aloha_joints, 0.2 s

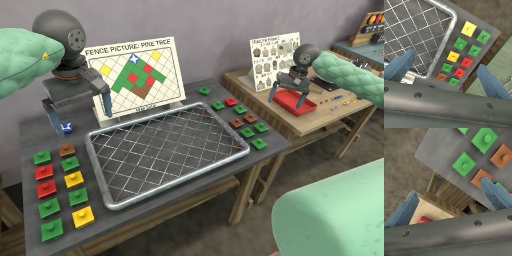R joints 69 105 -51 121 108 -100 72, 458 -634 170, 2 8 -100, 79 61 7, 110. L joints 128 41 -98 110 -57 97 -111, 630 118 332, 0 0 -100, 0 100 0, 110. Torso joints 471. Base. Camera 143 245 710, 53 -55 -65, -67 -73 7
[2.236, 0.714, -1.708, 1.911, -1.002, 1.689, -1.943, 1.00, 1.198, 1.828, -0.890, 2.104, 1.882, -1.741, 1.265, 1.00, 0.471, 0.000, 0.000, 0.000]

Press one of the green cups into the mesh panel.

[2.236, 0.714, -1.708, 1.912, -1.002, 1.689, -1.943, 1.00, 1.279, 1.801, -0.974, 2.108, 1.855, -1.755, 1.309, 1.00, 0.471, 0.000, 0.000, 0.000]
